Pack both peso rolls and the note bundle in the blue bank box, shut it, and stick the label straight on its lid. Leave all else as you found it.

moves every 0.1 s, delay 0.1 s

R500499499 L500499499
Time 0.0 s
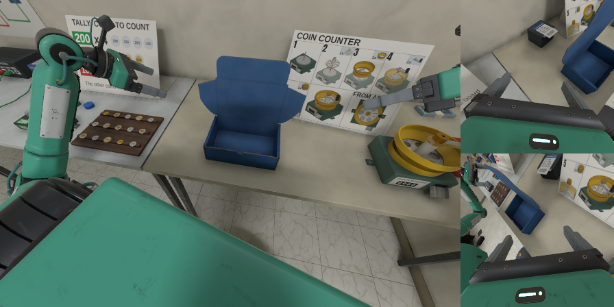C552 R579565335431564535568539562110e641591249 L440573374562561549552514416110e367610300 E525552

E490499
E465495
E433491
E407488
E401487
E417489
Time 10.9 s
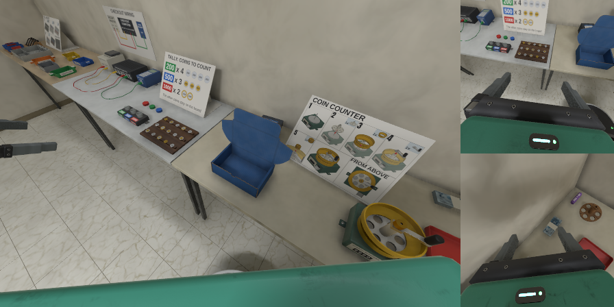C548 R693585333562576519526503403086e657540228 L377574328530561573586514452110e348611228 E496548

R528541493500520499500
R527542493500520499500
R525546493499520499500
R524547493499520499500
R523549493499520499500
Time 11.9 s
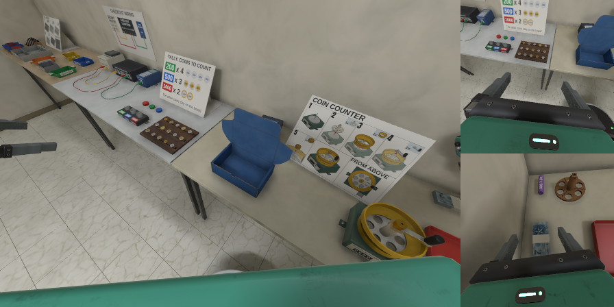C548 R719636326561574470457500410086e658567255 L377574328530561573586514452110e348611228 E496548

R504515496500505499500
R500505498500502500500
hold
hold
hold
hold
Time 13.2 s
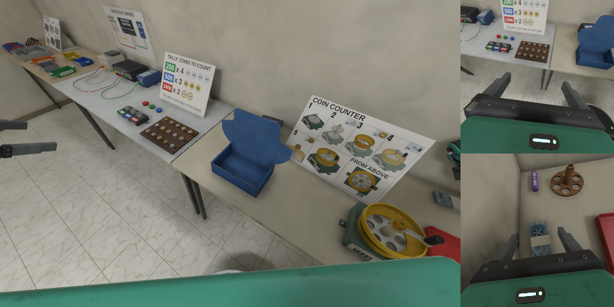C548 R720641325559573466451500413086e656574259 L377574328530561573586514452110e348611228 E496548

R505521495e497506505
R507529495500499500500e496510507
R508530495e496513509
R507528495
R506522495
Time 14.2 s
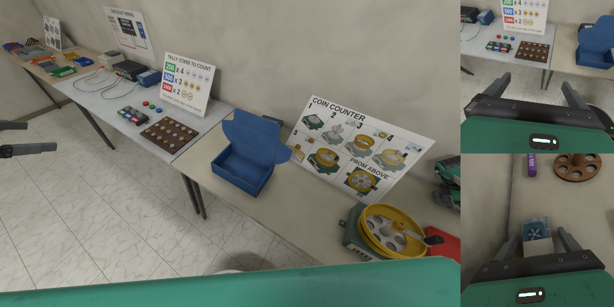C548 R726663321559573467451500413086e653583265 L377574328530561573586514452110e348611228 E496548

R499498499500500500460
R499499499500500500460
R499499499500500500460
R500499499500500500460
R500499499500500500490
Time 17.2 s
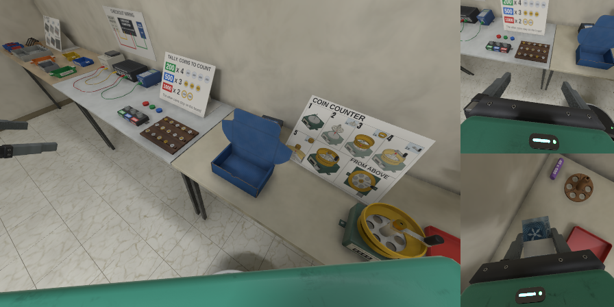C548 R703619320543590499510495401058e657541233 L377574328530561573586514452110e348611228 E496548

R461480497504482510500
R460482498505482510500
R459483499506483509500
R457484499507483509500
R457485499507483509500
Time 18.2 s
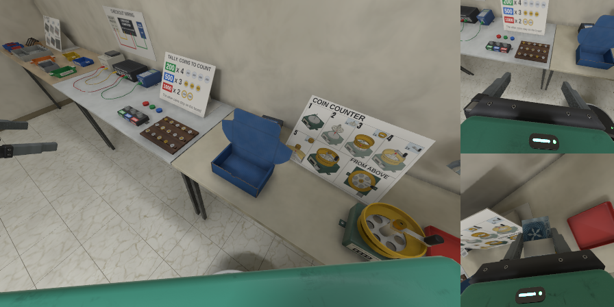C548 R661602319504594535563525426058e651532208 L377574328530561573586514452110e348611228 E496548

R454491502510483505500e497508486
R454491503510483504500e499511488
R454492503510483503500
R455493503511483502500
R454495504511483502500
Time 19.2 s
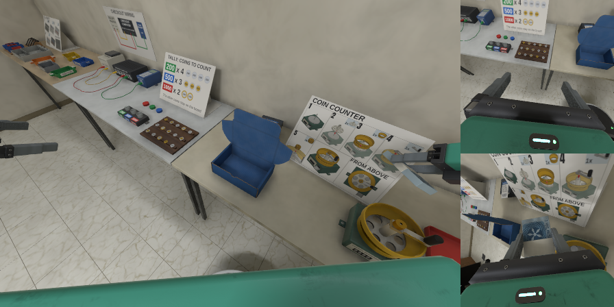C548 R613596324468575558588546490058e651542201 L377574328530561573586514452110e349611228 E496548

R456500507509483496500
R456501507509483495500
R455502507509483495500
R456503508509483495500
R456505509509483494500e510515539
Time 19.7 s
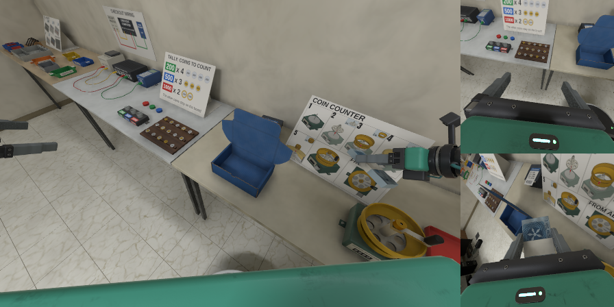C548 R590597328455568558589538525058e655546212 L377574328530561573587514452110e349611228 E496548

R456506510508483493500
R455507510507483493500
R455508511507483492500
R456510512507483492500
R455511513506483491500
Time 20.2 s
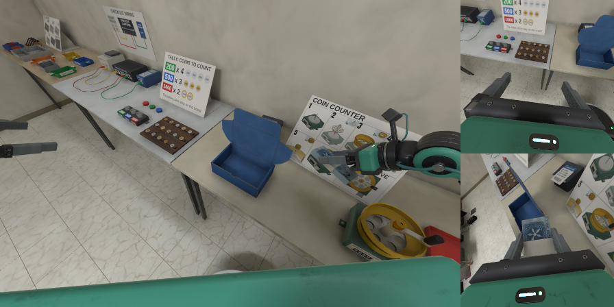C548 R566600333446566552580521556058e659555236 L377574328530561573587514452110e349611228 E496548

R455513515505483491500
R454515517504484491500
R453518519504486492500e478527569
R453520521503488493500e474524566
R455522522502492495500e470524560
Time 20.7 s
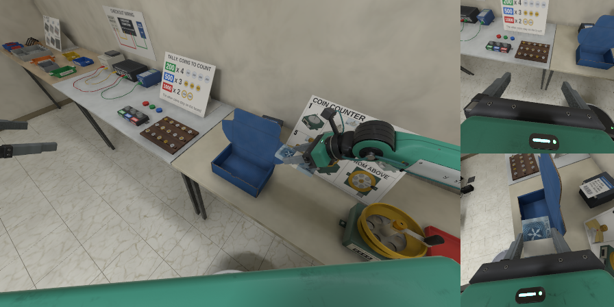C548 R542609342443571541562504578058e653569271 L377574328530561573587514452110e349611228 E496548

R455525523501496497500e468526554
R458528524e467526546
R461531525
R466535524
R470538522
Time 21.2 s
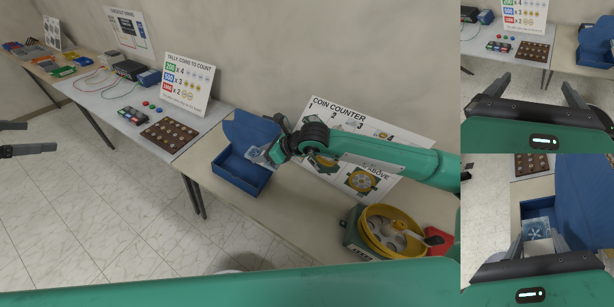C548 R519623354444573538555500583058e637582298 L377574328530561573587514452110e349611228 E496548

R479535516
R488529510
R497516504
hold
R502499499
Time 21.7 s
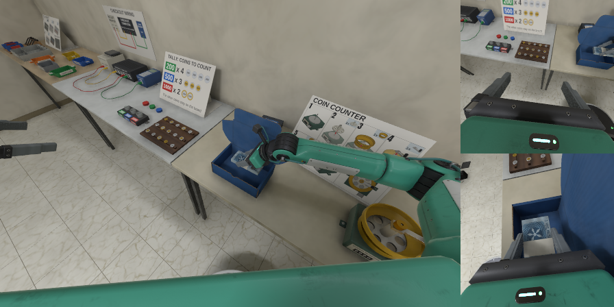C548 R508639362444573538556500583058e626593305 L377574327530561573587514452110e349611227 E496548

R502500499500499500500
R501500499
hold
hold
hold
R502498499
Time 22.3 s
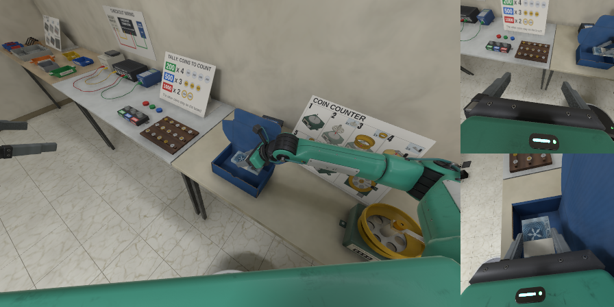C548 R508639362443573538555500583058e626593305 L377574328531561573587514452110e349611227 E496548

hold
R502499498
hold
R501499499
hold
R500505500e498500502
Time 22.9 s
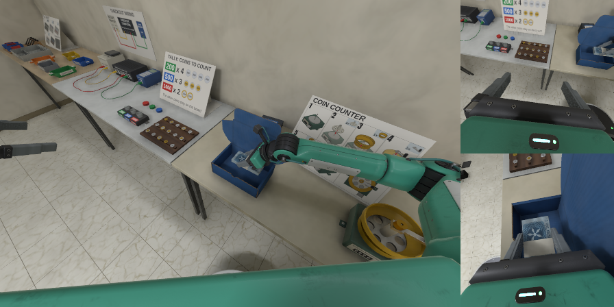C548 R509639362443573538555500583058e626593304 L377574328530561573587514452110e349611228 E496548

R498516500e497505501
R497525501e494512500
R497529502e492515500
R498528502e492514500
R498525501e493512500
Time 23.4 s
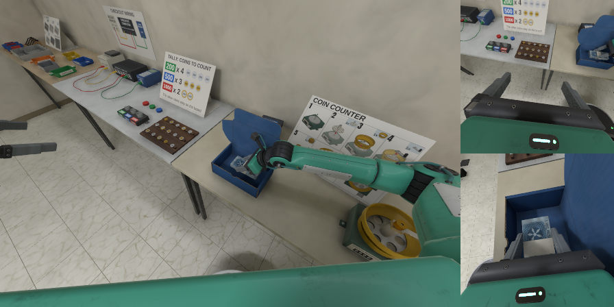C548 R507650363443573537555500583058e624597305 L377574328530561573587514452110e349611228 E496548

R498522501e493511500
R498521501e493511500
R499516501500501500513e495508500
hold
R501501499
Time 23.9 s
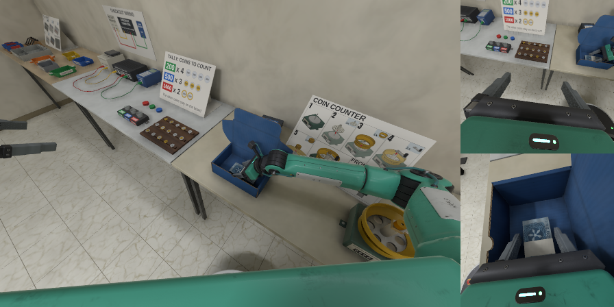C548 R506661364443573538556500583071e621602304 L377574328530561573587514452110e349611228 E496548

hold
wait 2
R502488498
R503475497
R505464497
R506460495
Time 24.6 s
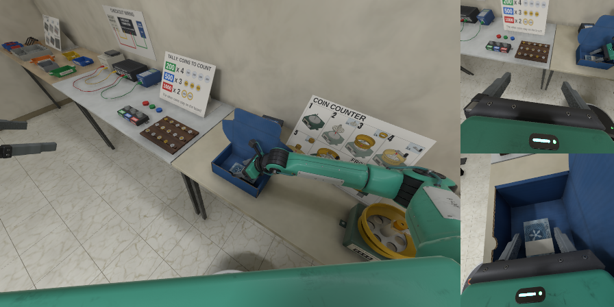C548 R507656363444573538556500583071e622600304 L377574328531561573587514452110e349611227 E496548

R507458493500500501500e511479500
R509461488499501501518e514479497
R516468476498504501500
R522475464497506502528
R524480457496506502500
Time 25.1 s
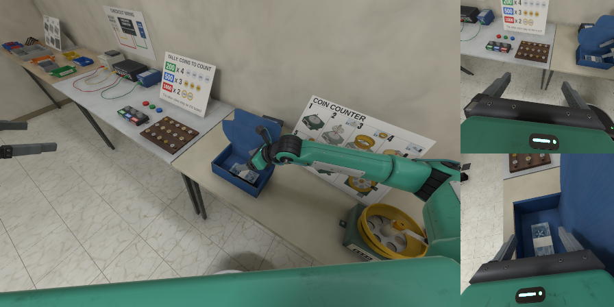C548 R512637358444573539558501581089e630591302 L377574328531561573587514452110e349611227 E496548

R522480458496506502500
R516484465497504501500
R510488474498503501500e512490487
R504493486
hold
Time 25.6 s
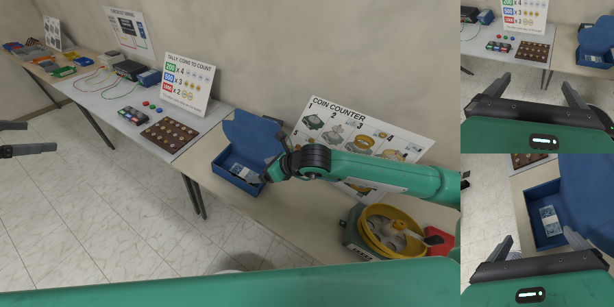C548 R521628340446574540565507576109e640586291 L377574328531561573586514452110e349611228 E496548

hold
R501500499
B500499499
B498492490
B494480474
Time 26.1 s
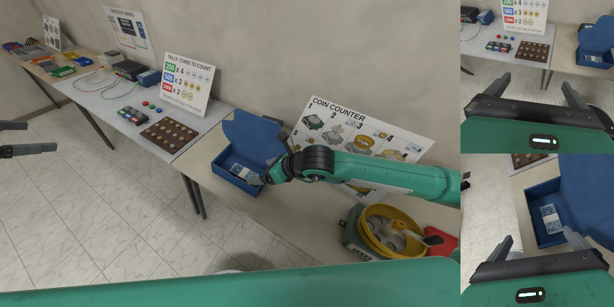C548 R522627338446574540565508575109e641586290 L377574328531561573587514452110e349611227 E496548

B490468456
B486459443
B485454437
B485455439
B488464450
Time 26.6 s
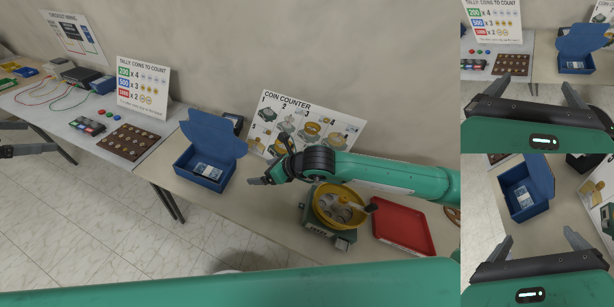C548 R522627338445574540565508575109e637585293 L377574328530561573586515452110e345611225 E496548

B492476465
B497489484
hold
hold
hold
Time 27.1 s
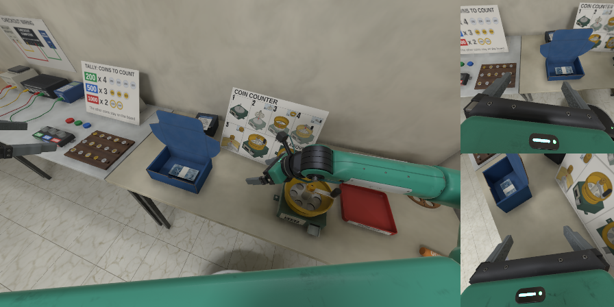C548 R521627339445574540565508575109e641586290 L376574328530561573587514452110e349611228 E496548

hold
hold
hold
hold
R513499502500502500500
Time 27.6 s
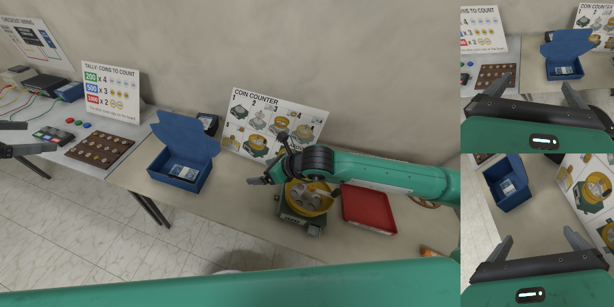C548 R521627338446574540565508575109e641586290 L377574328530561573587514452110e349611228 E496548

R529499504499505499500
R545499506499507499500
R554499508498508499500
R559500510498510499500
R559501510498510498500
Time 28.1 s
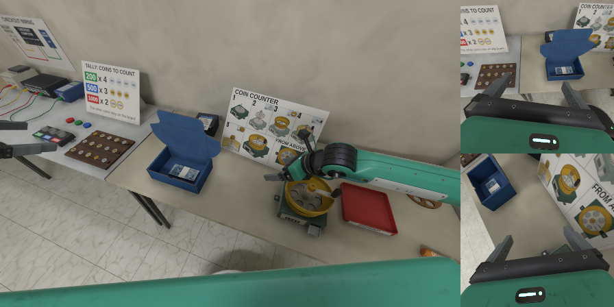C548 R541627342451576543573508568109e649579278 L377574328531561573586514452110e349611228 E496548

R558502509498510498500
R558502509498511498500
R559502509499511498500
R559503509499511498500
R559503509498511498500
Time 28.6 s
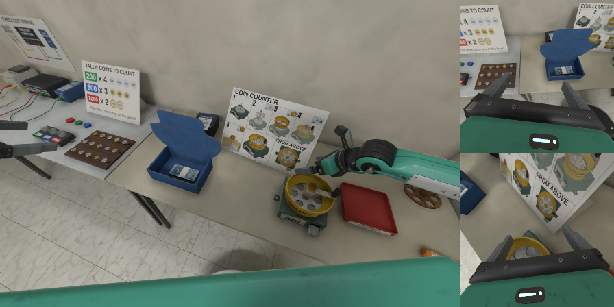C548 R572629348462578549585508552109e657567258 L377574328531561573586514452110e349611228 E496548

R559503509498512498500
R559503509499512498500
R559504508499512498500
R560504507499512498500
R560504507499512498500
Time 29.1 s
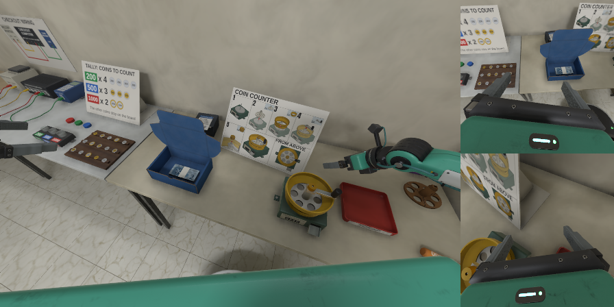C548 R602631353476581553594506533109e659559246 L377574328530561573586514452110e349611228 E496548

R559504507499512498500
R559505507499512498500e501498493
R558505506499511498500e501501494
R559505505499511498500
R560505505500512498500
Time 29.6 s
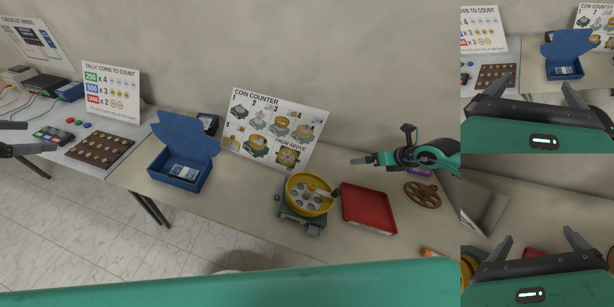C548 R633634357489583555599504513109e659556241 L377574328530561573586514452110e349611228 E496548

R559505504500512498500
R558504504500511499500
R559505504500511499500
R559506503500510498500
R559506503500510498500
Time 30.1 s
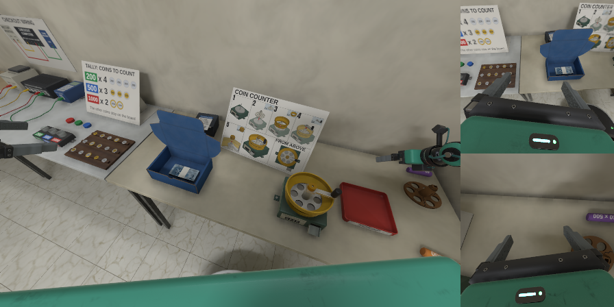C548 R664637360502583556600502492109e659556242 L377574328530561573586514452110e349611228 E496548

R558505502500510499500
R559505502500510499500
R558505501500509499500
R556505500500509499500
R547505499500508499500
